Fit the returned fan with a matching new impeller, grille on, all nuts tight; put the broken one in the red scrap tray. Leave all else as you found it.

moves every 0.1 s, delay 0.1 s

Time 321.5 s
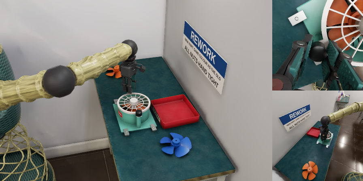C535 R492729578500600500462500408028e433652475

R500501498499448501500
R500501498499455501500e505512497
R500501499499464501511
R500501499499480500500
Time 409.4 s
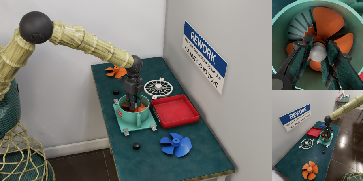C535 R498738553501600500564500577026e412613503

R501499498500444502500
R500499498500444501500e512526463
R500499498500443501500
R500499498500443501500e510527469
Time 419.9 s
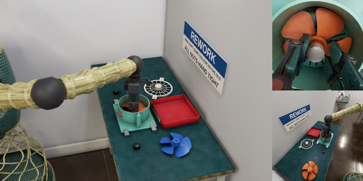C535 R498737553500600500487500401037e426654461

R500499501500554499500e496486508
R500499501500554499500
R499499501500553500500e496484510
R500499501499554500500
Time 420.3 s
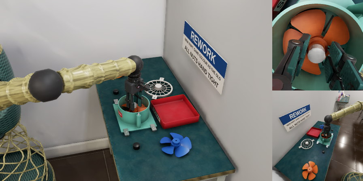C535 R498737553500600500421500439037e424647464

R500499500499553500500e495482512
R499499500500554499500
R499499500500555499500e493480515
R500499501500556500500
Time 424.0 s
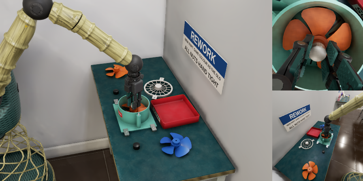C535 R498737553500600499574500433026e405606541

R500499499501444501500
R501499499501444501500e510508449
R501499499500444501500
R501499498501443501500e511514449
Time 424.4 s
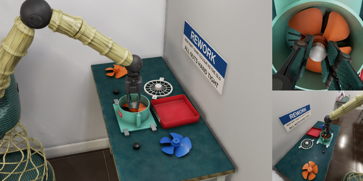C535 R498737553500600499600500508026e408607522

R501499498501443501500e512517449
R501499498500443501500e512519452
R501499498500444501500
R501499498500444501500e511523459
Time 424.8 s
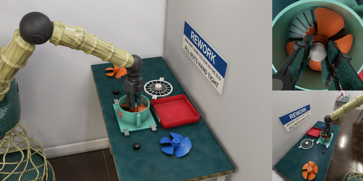C535 R498737553500600500560500580026e412613502

R501499498500444501500
R501500498500444501500e510525464
R501500498500444500500
R501500498500443500500e510526469
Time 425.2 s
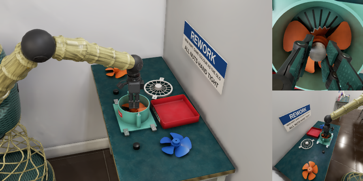C535 R498737553500600500481500598026e416623487

R501500498500444501500
R501500497500444501500e508525474
R501500497500443501500
R501500497500444501500e507524479
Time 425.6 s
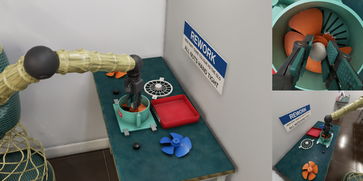C535 R498737554500600500415500552026e420633475

R501500497500444501500
R501500497500444501500e506523483
R501500497500445501500
R501500497500445501500e506520487
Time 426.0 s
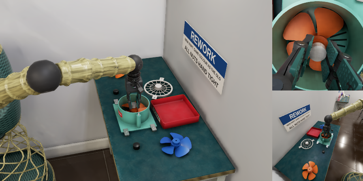C535 R498737554500600500404500472026e423642467

R501500497499446501500
R501500497499446500500e505517490
R501500497500446500500
R501500497500447501500
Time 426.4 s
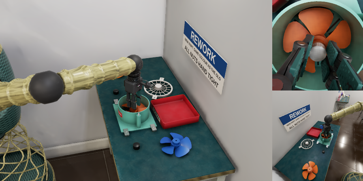C535 R498737554500600500453500412026e425650462

R501500497499452500500e503513494
R501500497499461500511
R501500497499476500500
R500500497499490500500
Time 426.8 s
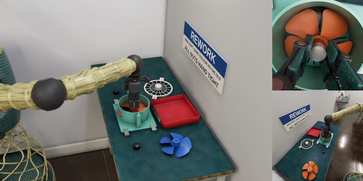C535 R498737553500600500515500401032e426655460

hold
hold
R499500501500510500500
R500500502500523500500
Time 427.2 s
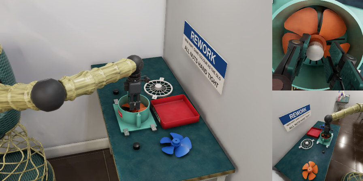C535 R498737552500600500518500402037e426656459

R500500501500537500500e498493503
R499499500500547500500
R499499500500552499500e496486506
R500499501499553499500
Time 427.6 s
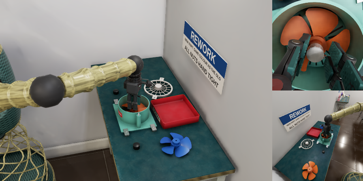C535 R498737553500600500461500408037e425653461

R500499501499554500500e496484510
R499499501500554500500
R499499500500553500500e495484510
R500499500499553499500
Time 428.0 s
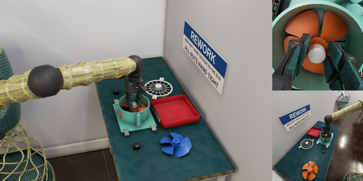C535 R498737553500600500407500464037e424645465

R500499501499554499500e495481514
R499499501500555500500
R499499500500556500500
R500499500500557500500e493477520
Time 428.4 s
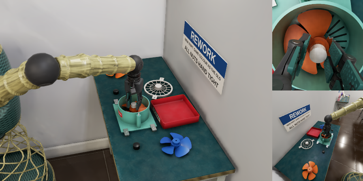C535 R498737553500600500409500542037e421637471

R500499502499556499500
R500499501499556499500e492477524
R499499501500556500500
R499499500500556500500
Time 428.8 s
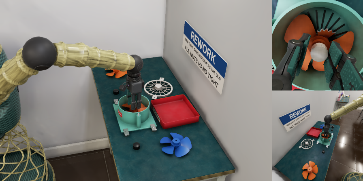C535 R498737553500600499471500596037e418627481

R500499500500556499500e491476532
R500499501500556499500
R499499501500556500500e491480537
R499500501499556500500
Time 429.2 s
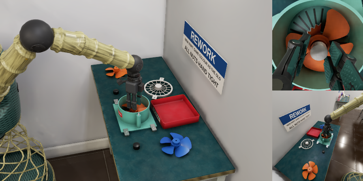C535 R498737553500600500552500585037e414617494

R500499501499555500500e490483541
R500498501500556500500
R500499500500556499500e490486543
R500500500499556499500
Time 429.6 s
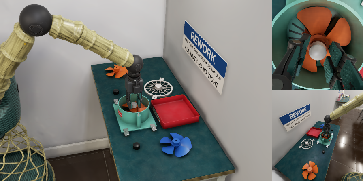C535 R498737553500600500598500519037e410610512

R499500501499556500500e491491547
R499499501500555500500
R500500500500552499500
R500500501500543499500e494499536
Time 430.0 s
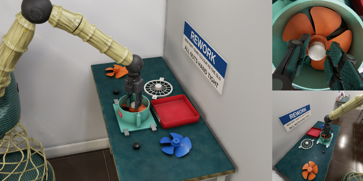C535 R498737553500600500580500440037e406606532

R499500501500531500500
R499500499500515500500
R500500500
hold
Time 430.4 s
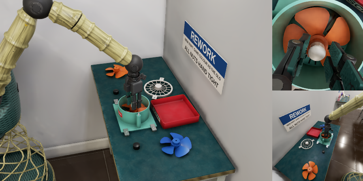C535 R498737553500600500552500415037e404605543

R500499500499500500486
hold
hold
R500500500500499500500
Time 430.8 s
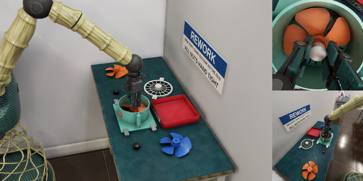C535 R498737553500600499552499415027e404605544

hold
R500500499500500500496
hold
hold
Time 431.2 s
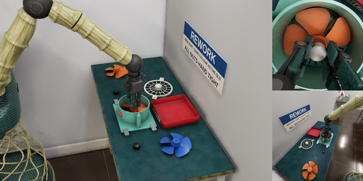C535 R498737553500600500552500415026e404605544

R500500499500486500500
R500500499500471500500e505500473
R500500499500458500500
R500500499500449501500e508504455
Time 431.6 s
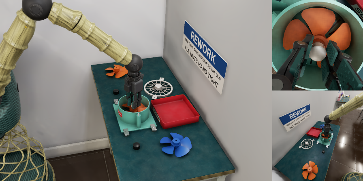C535 R498737553500600500574500433026e405605539

R500500499500444501500
R500500498501444501500e510509450
R501500498501444501500
R501500498500443501500e512515451
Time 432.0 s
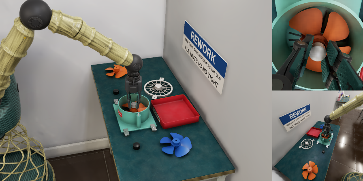C535 R498736553500600499600500507026e408607520

R501500498500443501500
R501500498500444501500e512520455
R501500498500443501500
R501500498500443501500e512523459
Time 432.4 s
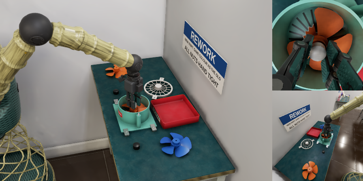C535 R498736553500600499561500579026e412614501

R501500498500443501500
R501501498500443501500e510526464
R501501498500443500500
R501501498500443500500e509527469
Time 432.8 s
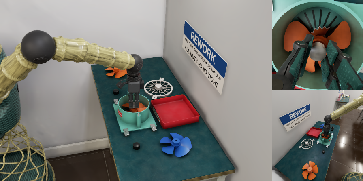C535 R498736553500600500482500598026e417623485

R501501498500444501500
R501501497500443501500
R501501497500443501500e508525477
R501501497500443501500
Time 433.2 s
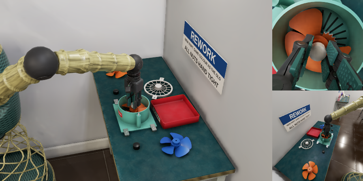C535 R498736553500600500415500552026e420633474

R501501497500444501500e507523482
R501501498500446500500
R501501497500447501500e505520486
R501501497500446501500
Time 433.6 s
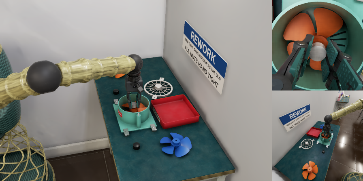C535 R498736554500600500403500474026e423643467

R500501497500446500500e505519488
R500501497500445500500
R500501497500446500500e504517491
R500501497500446500500
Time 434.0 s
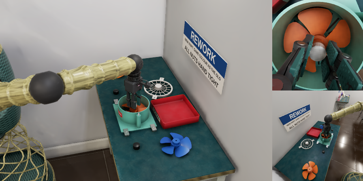C535 R498736554500600500451500413026e425650462

R500501497499451500500
R500501497499459500511e503512494
R500501497500473500500
R500501498
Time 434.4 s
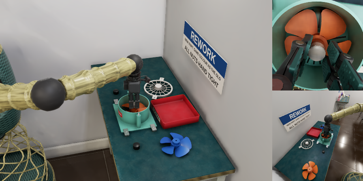C535 R498736553500600500514500401037e426656460

hold
R499499501499500500500
R500499501499508500500
R500500501500521500500
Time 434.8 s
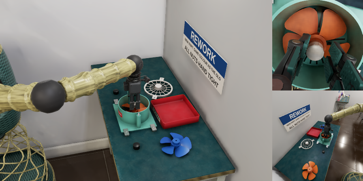C535 R498736552500600500518500402037e426657459

R499499501500536500500
R499499500500547500500e497489505
R500499500499552500500
R500500501499553500500e497486508
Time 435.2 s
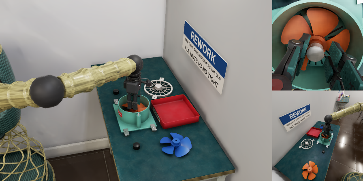C535 R498736553500600500463500407037e425653461

R500499501500553499500
R499499501500554499500e495485508
R499499500499554500500
R500500501499554500500e495482512
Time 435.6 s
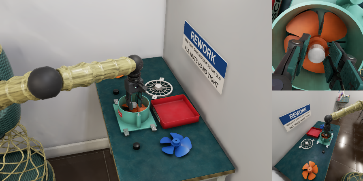C535 R498736553500600500407500462037e424647464

R500499501500553499500
R499499500500555499500e494480514
R499499500500555500500
R500500501500556500500e494478519
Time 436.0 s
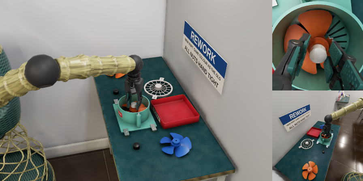C535 R498736553500600500409500541037e421638470

R500500501499556500500
R500499501499556500500e492477523
R499499501499557499500
R499499500500556499500e491476527
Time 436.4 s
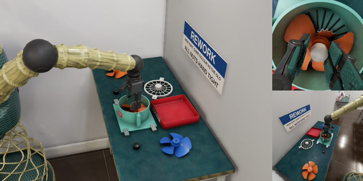C535 R498737553500600500469500595037e419629479

R500499501500556499500
R500499501500556500500e491478533
R500499501500556500500
R499499500500555500500e490481537
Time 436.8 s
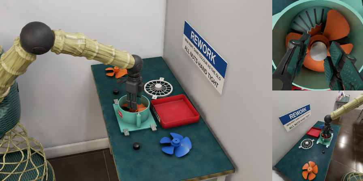C535 R498737553500600500550500587037e415618493

R499499500499556500500e490482539
R500499501499556500500
R500500501499556499500e490484545
R499500501500556499500
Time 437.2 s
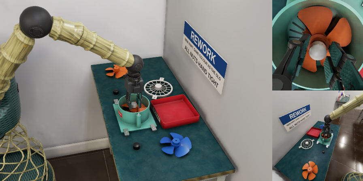C535 R498737553499600500598501521037e410610510

R499500501500557499500
R500499501500555500500e491493546
R500499501500552500500
R500500500500544500500e494498536
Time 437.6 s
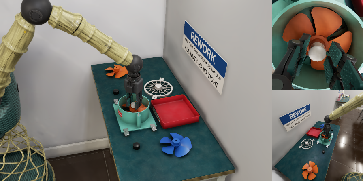C535 R498737553500600500581500442037e406606530

R499500500499532500500e495500534
R500500500499517500500
hold
hold
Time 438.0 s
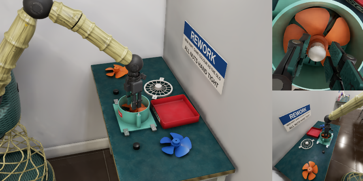C535 R498737553500600500552500415037e404605543

R499500500500499500486
hold
R500499501500500500500
hold
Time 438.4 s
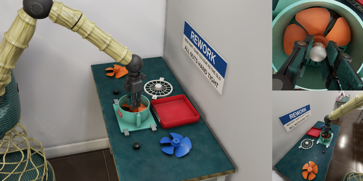C535 R498737553500600500553500415026e404605543

hold
R500499500500500500496
hold
hold
R500499499500486500500
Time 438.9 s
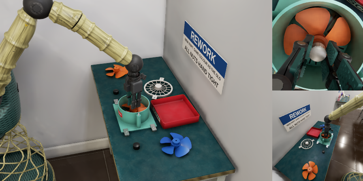C535 R498737553500600500552500415026e404605543

R500499499500471500500
R500499499500458500500
R500499499500449500500e507503455
R500499499500445500500
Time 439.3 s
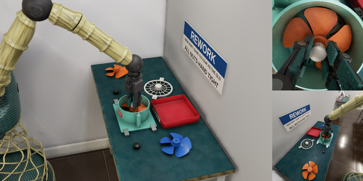C535 R498737553500600499580500440026e405605535

R501499499501443501500
R501499499501443501500e511511450
R501498499500444501500e511514449
R501498498500444501500
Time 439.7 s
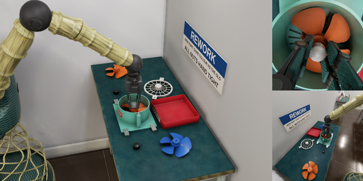C535 R498737553500600499598500519026e409608515

R501498498501444501500
R501498498500443501500e511521457
R501498498500444501500
R501498498500444501500e510524462
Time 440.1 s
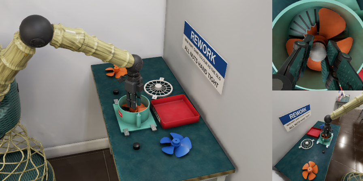C535 R498737553500600499552500586026e413616497

R501498498500444500500
R501498498500444500500e509525467
R501498498500444501500
R501498498500444501500e509525472
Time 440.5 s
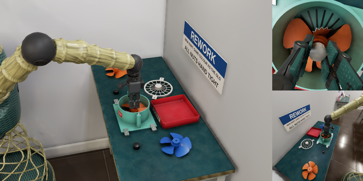C535 R498736553500600499472501596026e417626482

R501497498500444500500
R500499498500443500500e507524477
R500500498500444501500
R500500498500445501500
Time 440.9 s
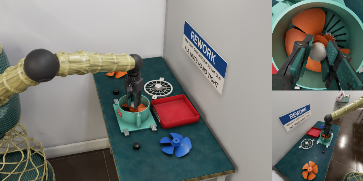C535 R498736553500600500410500543026e421636472

R500500498500446500500e506521485
R500500498500446500500
R500501498500446500500
R500501498499446500500e505518490
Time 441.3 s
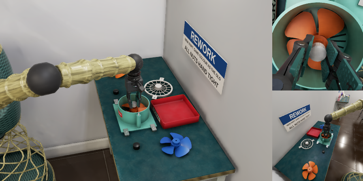C535 R498735553500600501406500465026e423645465

R500502498499446500500
R500502498499446501500
R499502499499447501500e505515494
R499502501500452501500
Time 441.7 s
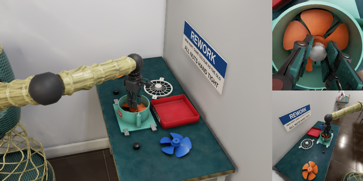C535 R499735553500600500461500408026e425651461

R499502501500460501500
R499502501500474500500
R498502501500489500500
hold
